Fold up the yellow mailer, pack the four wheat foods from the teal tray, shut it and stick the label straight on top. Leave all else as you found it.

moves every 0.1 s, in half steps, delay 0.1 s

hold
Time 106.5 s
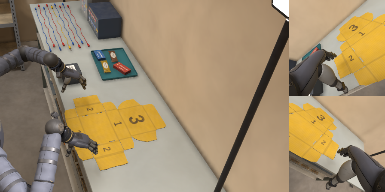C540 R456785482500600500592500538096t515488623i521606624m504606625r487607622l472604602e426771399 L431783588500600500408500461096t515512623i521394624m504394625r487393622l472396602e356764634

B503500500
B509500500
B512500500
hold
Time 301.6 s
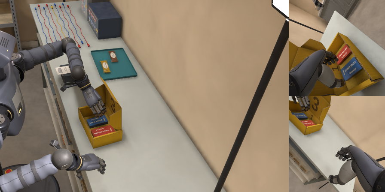C540 R470777449506600506577491564064t515507624i521586625m504586625r488587622l473585610e380752399 L461791560534593516456501590063t515493624i521415625m504414625r488414622l473412609e411751652

L422482533501492510500i500502500m500501500
L435488550499484519500t500497500i500502500m500503500r500503500
L449492562499476525500t500497500i500502500
L459494570497474528500t500493500i500505500m500503500
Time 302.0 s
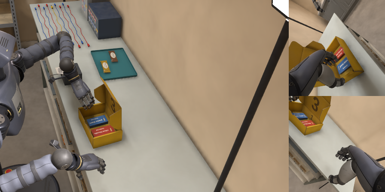C540 R470777449506600506577491564064t515507624i521586625m504586625r488587622l473585610e379751399 L445787569524595518449497586057t515489624i521417625m504417626r488417622l473416609e402748660

L470496577499474525500t499500500i500501500m500501500
L482498584499474517500t500502500i500499500
L498502594497470505500m500499500
L509506604496468495500
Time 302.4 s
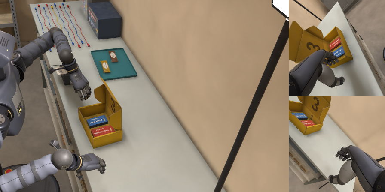C540 R470777449506600506577491564064t515507624i521586625m504586625r488587622l473585610e379751399 L439786586506598519434490574054t515488624i521419625m504418626r488417622l473416609e386749668

L518508607497466488500
L524508607498466486500
L527506609499468488500
L527504609498468492500
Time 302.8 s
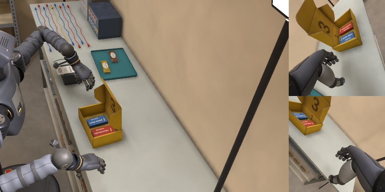C540 R470777449506600506577491564064t515507624i521586625m504586625r488587622l473585610e379751399 L444788609509598518417497556056t515489624i521418625m504418626r488417622l473416609e366753674

L527502609495468497500
L529500608492468500500
L529500608492468500500
L529498608492468502500
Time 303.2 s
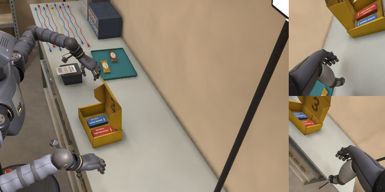C540 R470777449506600506577491564064t515507624i521586625m504586625r488587622l473585610e379751399 L450789632507599515406501535056t515489624i521418625m504418626r488417622l473416609e356754675

L527498609492468502500
L527498609492468502500
L527500609492468500500
L529502608492468500500
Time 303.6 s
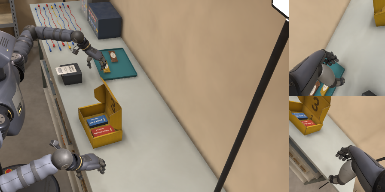C540 R470777449506600506577491564064t515507624i521586625m504586625r488587622l473585610e379751399 L455788655502599510401501512056t515489624i521418625m504418626r488417622l473416609e355754675

L529508608494468502500
L526516605494468500500e521498500
Re498496501 L525524601493468498500e520496498
L522528593493470498500
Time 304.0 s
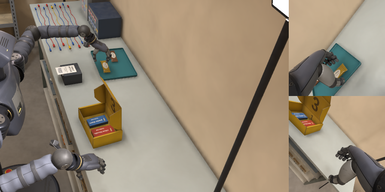C540 R470777449506600506577491564064t515507624i521586625m504586625r488587622l473585610e379751399 L461791678499600504401500488056t515489624i521418625m504417626r488417622l473416609e359754675

L519524574496476499500
L513518552496484499500
L508510527498492499500
L503502510
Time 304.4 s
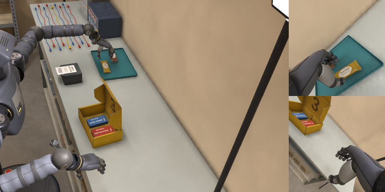C540 R470777449506600506577491564064t515507624i521586625m504586625r488587622l473585610e379751399 L465795691500600500404499473056t515489624i521418625m504417626r488417622l473416609e362754675

hold
L500498500502500499500
hold
hold
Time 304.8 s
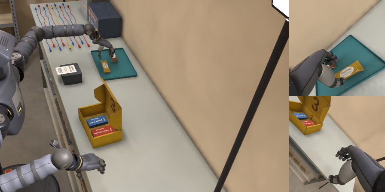C540 R470777449506600506577491564064t515507624i521586625m504586625r488587622l473585610e379751399 L465795692500600500404500472056t515489624i521418625m504417626r488417622l473416609e363754675

L500516500
L500534500
L498546501
L498548501500502500500
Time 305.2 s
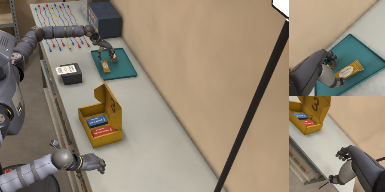C540 R470777449506600506577491564064t515507624i521586625m504586625r488587622l473585610e379751399 L465800693500600500404500472056t515489624i521418625m504417626r488417622l473416609e363755675

L498546501
L500540500
L500536500
L500534500
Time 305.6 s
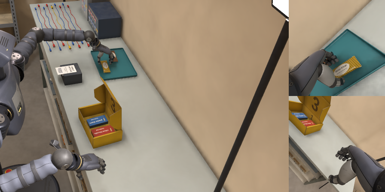C540 R470777449506600506577491564064t515507624i521586625m504586625r488587622l473585610e379751399 L465809693500600500404500473056t515489624i521418625m504417626r488417622l473416609e363757675

L500520500
hold
hold
Lt500496500i500504500m500505500r500504500l500505500
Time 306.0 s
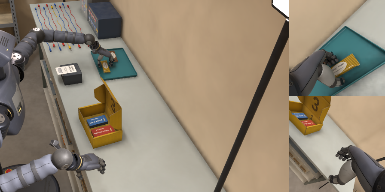C540 R470777449506600506577491564064t515507624i521586625m504586625r488587622l473585610e379751399 L465813693500600500404500473056t515489624i521418625m504418626r488417622l473416609e363757675

Lt500495500i500505500r500505500l500506500
Lt500495500i500505500m500505500r500505500l500505500
Lt500496500i500505500m500506500r500505500l500506500
Lt500496500i500505500m500505500r500505500l500506500
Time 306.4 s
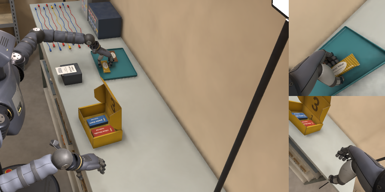C540 R470777449506600506577491564064t515507624i521586625m504586625r488587622l473585610e379751399 L465813693500600500404500473046t515484624i521423625m504423626r488422622l473422609e363757675

Lt500496500i500505500m500506500r500505500l500505500
Lt500496500i500505500m500506500r500506500l500505500
Lt500499500i500501500m500501500r500506500l500504500
Lt500494499i500502499m500500499
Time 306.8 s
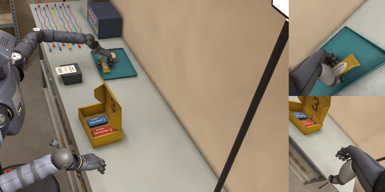C540 R470777449506600506577491564064t515507624i521586625m504586625r488587622l473585610e379751399 L465813693500600500404500473039t515483625i521428626m504429626r488429622l472430609e363757675

Lt500488498i500503499m500501499r500501499
Lt500486498i500505499m500503499r500502499
Lt500488498
Lt499488498i499507499m500504499r500502500l500501500
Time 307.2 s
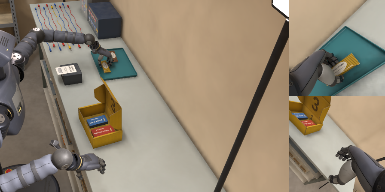C540 R470777449506600506577491564064t515507624i521586625m504586625r488587622l473585610e379751399 L465813693500600500404500473038t516481624i521428625m503428625r487429622l472431609e363757675

hold
Ll500501500
L500496500
L500480500
L499460498
L499442496
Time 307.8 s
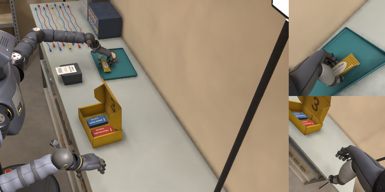C540 R470777449506600506577491564064t515507624i521586625m504586625r488587622l473585610e379751399 L465809692500600500404500473038t516481625i521428625m503428625r487429622l472432609e362757675

L497434488
L491438461500498500500
L483450432
L479458412500496500500
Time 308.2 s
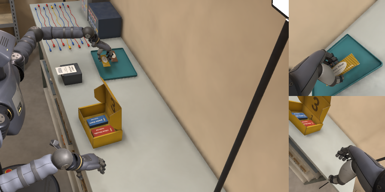C540 R470777449506600506577491564064t515507624i521586625m504586625r488587622l473585610e379751399 L463796685500600500404500472038t515481625i521428625m503428625r487429622l472432609e360755675

L477462403
L477470396498496501500
L474480395499496502500
L474488395
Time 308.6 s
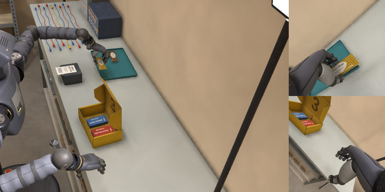C540 R470777449506600506577491564064t515507624i521586625m504586625r488587622l473585610e379751399 L458790666500600500405500469037t515481625i521428625m503428625r487429622l472432609e357754675

L476490393500498500500
Re500502500 L476492393500496500500e520492498
L474492393498496501500
L474490393498496501500
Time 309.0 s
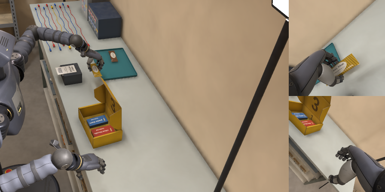C540 R470777449507600506577491564064t515507624i521586625m504586625r488587622l473585610e379751399 L452788640501600500406501467037t515481625i521428625m503428625r487429622l472432609e360753675

L474492393499496502500
L476494394501496502500e568490489
Re500502500 L476496394501496502500t498488498i501507499r501503499e576484483
L476496393502496506500
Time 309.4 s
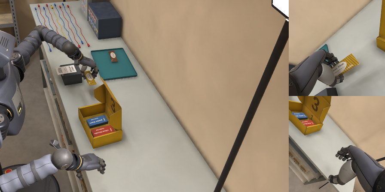C540 R470777449506600506577492564064t515507624i521586625m504586625r488587622l473585610e379752399 L446787618500600501407500464037t515481625i521428625m503428625r487429622l472432609e374751672

L477500390501496510500
L478504392502496514500
L480504391502498514500e616464434
L488504391503498512500e608438419
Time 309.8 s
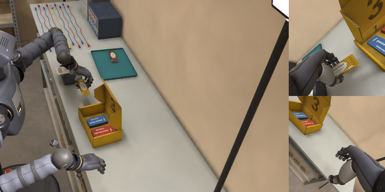C540 R470777449506600506577492564064t515507624i521586625m504586625r488587622l473585610e379751399 L441787595492600502408493461038t514481625i522428625m503428625r488429622l472432609e399746661

L501504392503496510500e597422404
L518504395500496500500e582430402
L536504398498496492500e566438404
L547504403495496489500e558460403
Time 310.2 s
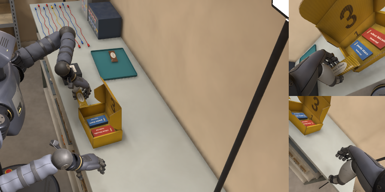C540 R470777449506600506577491564064t515507624i521586625m504586625r488587622l473585610e379751399 L443788575490599503409492459038t514481625i522428625m503428625r488429622l472432609e414734646

L553504408494496487500t500487498i499506499r500502499e552486411
L562504418497496488500e546502420
L568506433497498490500e536508429
L577508457e524512454
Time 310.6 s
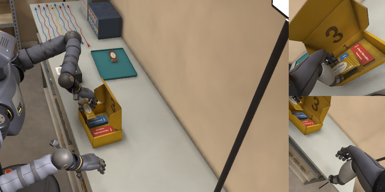C540 R470777449506600506577491564064t515507624i521586625m504586625r488587622l473585610e379751399 L457789554498600501410499456038t515481625i521428625m503428625r488429621l472432609e427730622

L578516480e516518475
L557540494498500499500t501488498r500501500e513526486
L529562500
L511566501499500498500
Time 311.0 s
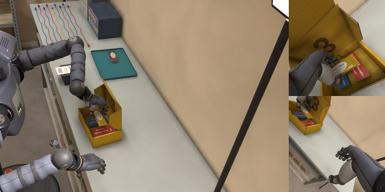C540 R470777449506600506577491564064t515507624i521586625m504586625r488587622l473585610e379752399 L469797551499600500410499456038t515481625i521428626m503428625r488428622l472432609e430735618

L502554501
L498540501
L498530501t500491498i500505499m500503499
L499516502t500497500i500502500m500501500r500501500
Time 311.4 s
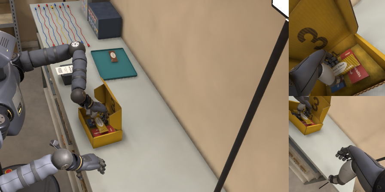C540 R470777449506600506577491564064t515507624i521586625m504586625r488587622l473585610e379752399 L470806551500600500410500456038t515481625i521428626m503428625r488428622l472432609e432740617

Lt500501500i500499500m500499500r500499500l500499500
Lt500502500i500498500m500498500r500497500l500497500
Lt500503500i500496500m500496500r500496500l500496500
Lt500504500i500496500m500495500r500495500l500495500
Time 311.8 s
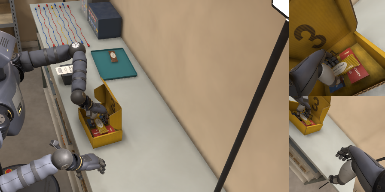C540 R470777449506600506577491564064t515507624i521586625m504586625r488587622l473585610e379752399 L469807551500600500410500456043t515484625i521426626m503426625r488426622l472429609e432741618

Lt500503500i500495500m500495500r500495500l500491500
L500500500t500501500l500492500
Ll500494500
Lm501500500
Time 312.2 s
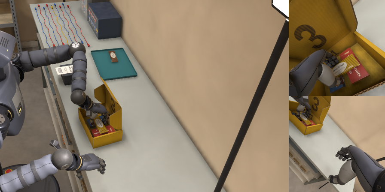C540 R470777449506600506577491564064t515507624i521586625m504586625r488587622l473585610e379752399 L470807551500600500410500456050t515486625i521421626m504421625r488421622l472419609e432741618

Lt500499500
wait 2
L500480500
L500458500
L498438499e491462505
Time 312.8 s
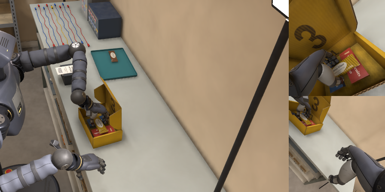C540 R470777449506600506577491564064t515507624i521586625m504586625r488587622l473585610e379752399 L470806551500600500410500456049t515485625i521421626m504421625r488421622l472419609e432740618

L487430499e488456503
L461434503e486462510
L433450513t500504500i500497500m500496500r500496500l500496500e482468524
L418466532501500504500e475472538
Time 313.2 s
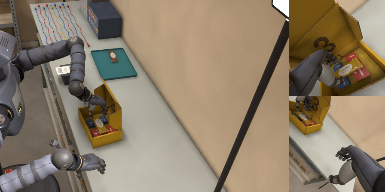C540 R470777449506600506577491564064t515507624i521586625m504586625r488587622l473585610e379751399 L464791551500600500410500456049t515485625i521421626m504421625r488421622l472419609e428731620

L415478553504502505500t500503500
L423488574505502509500
L436494589506504513500
L445498601508504514500
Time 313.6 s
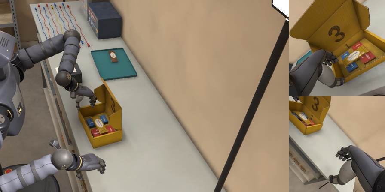C540 R470777449506600506577491564064t515507624i521586625m504586625r488587622l473585610e379752399 L447787564496600502410498457056t515489625i521418626m504418625r488417622l472415609e420728635

L455498604508504512500e430504591
L472498608506504507500
L492502610504504501500
L509506612503502497500
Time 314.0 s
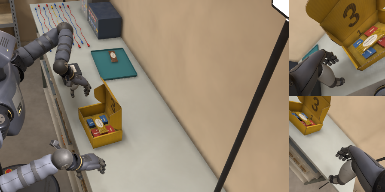C540 R470777449506600506577491564064t515507624i521586625m504586625r488587622l473585610e379751399 L440786583490599507409494459056t515489625i521418626m504418625r488417622l472415609e408730650

L523508612501502496500
L527508611501504496500
L527506611503504495500e400536551
L527504609502504493500e407530537
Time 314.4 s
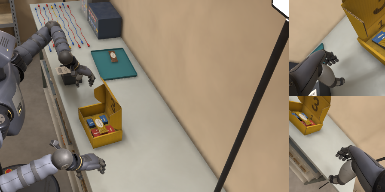C540 R470777449506600506577491564064t515507624i521586625m504586625r488587622l473585610e379751399 L444788610493599508408496462056t515489625i521418626m504417625r488417622l472415609e382741669

L529504608503504495500
L529502610503504497500
L529502610504504499500
L529500610504502501500
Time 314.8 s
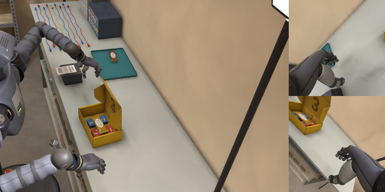C540 R470777449506600506577491564064t515507624i521586625m504586625r488587622l473585610e379751399 L450789631496599509407499464056t515489625i521418626m504417625r488417622l472415609e369746673

L529498608504502501500
L529498608504504501500
L529498608506504500500
L529498608506504500500
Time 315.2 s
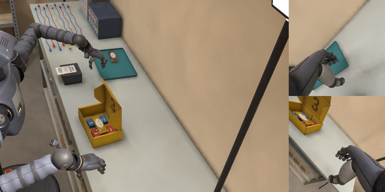C540 R470777449506600506577491564064t515507624i521586625m504586625r488587622l473585610e379751399 L457788658495599512406499467056t515489625i521418626m504417625r488417622l472415609e362749675

L529498610
L529498610504504501500e508492498
L529500608504504501500
L529500608506504500500
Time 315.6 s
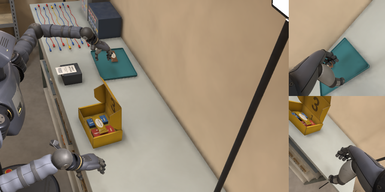C540 R470777449506600506577491564064t515507624i521586625m504586625r488587622l473585610e379751399 L464788681494599515405499470056t515489625i521418626m504417625r488417622l472415609e364748674

L529506608
L530514606504504501500
L530520606504504501500
L529524602506504500500
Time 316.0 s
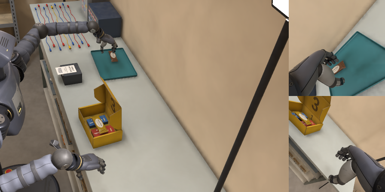C540 R470777449506600506577491564064t515507624i521586625m504586625r488587622l473585610e379751399 L470790705494598518404499472056t515489625i521418626m504417625r488417622l472415609e373748673

L527524596e571500480
L522520577504502499500
L518514555504502499500
L510508528
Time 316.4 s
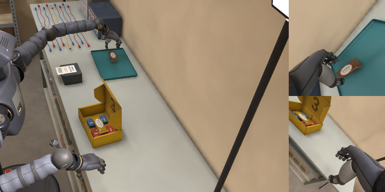C540 R470777449506600506577491564064t515507624i521586625m504586625r488587622l473585610e379751399 L474794722494598520404500473056t515489625i521418626m504417625r488417622l472415609e384748669

L505502509
hold
hold
hold
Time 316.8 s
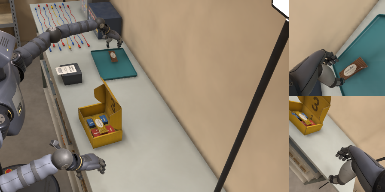C540 R470777449506600506577491564064t515507624i521586625m504586625r488587622l473585610e379751399 L476795726494597521403500474056t515489625i521418626m504417625r488417622l472415609e389749667

hold
L499516498
L499532498500502500500
L499544498
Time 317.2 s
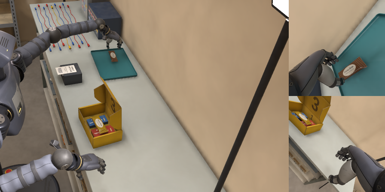C540 R470777449506600506577491564064t515507624i521586625m504586625r488587622l473585610e379751399 L476799726494597522403500475056t515489625i521418626m504417625r488417622l472415609e389751667

L500548500500502500500
L500546500
L499542498
L499536498
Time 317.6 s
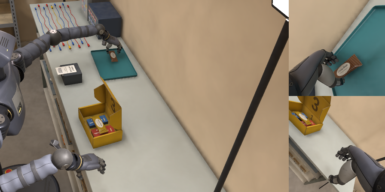C540 R470777449506600506577491564064t515507624i521586625m504586625r488587622l473585610e379751399 L476808726495597522403500476056t515489625i521418626m504417625r488417622l472415609e389755668

L500532500
L500520500
hold
hold
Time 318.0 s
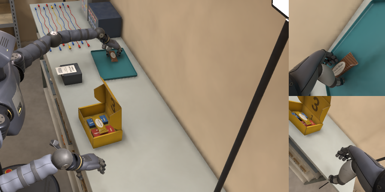C540 R470777449506600506577491564064t515507624i521586625m504586625r488587622l473585610e379751399 L476813725495597522403500475056t515489625i521418626m504417625r488417622l472415609e389757667

Lt500495500i500504500m500504500r500504500l501504500
Li500505500m500505500r500505500l501505500
Lt500495500m500505500r500505500l500505500
Lt500496500i500505500m500505500r500505500l500505500
Lt500496500i500505500m500505500r500505500l500505500
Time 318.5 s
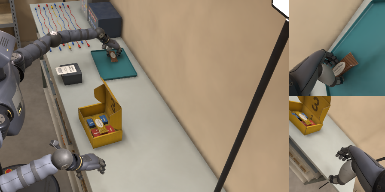C540 R470777449506600506577491564064t515507624i521586625m504586625r488587622l473585610e379751399 L476813725495597522403500475046t515484625i521422626m504423625r488422622l472420609e389757667

Lt500496500i500506500m500505500r500505500l500505500
Lt500495500i500506500m500505500r500505500l500505500
Lt500500499i500506500m500501500r500505500l500505500
Lt500498499i500502499m500501499r500505500l500505500
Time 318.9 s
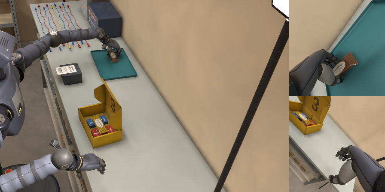C540 R470777449506600506577491564064t515507624i521586625m504586625r488587622l473585610e379751399 L476813725495597522403500475039t515481625i521427626m504427626r488428622l472427609e389757667

Lt500492499i500503499m500502499r500501500
Lt501486498i500504499m500503499r500501500
Lt500485497i500505499
Lt500487498i500506499m500503499
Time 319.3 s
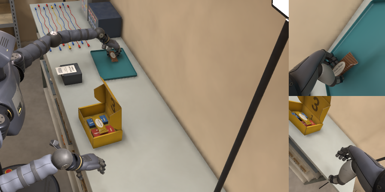C540 R470777449506600506577491564064t515507624i521586625m504586625r488587622l473585610e379751399 L476813725495597522403500475038t516480624i521427625m504428625r487429622l472431609e389757667

Lm500504499r500502499
Lr500503499
hold
hold
L500480500
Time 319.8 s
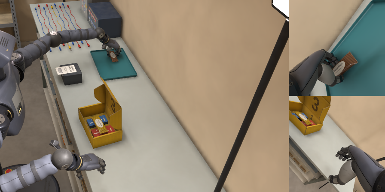C540 R470777449506600506577491564064t515507624i521586625m504586625r488587622l473585610e379751399 L476813726495597522403500475038t516480624i521427625m504428625r487429622l472431609e389757667

L500458500
L499438496e492470502
L496434485e481462507
L487442456e454468519
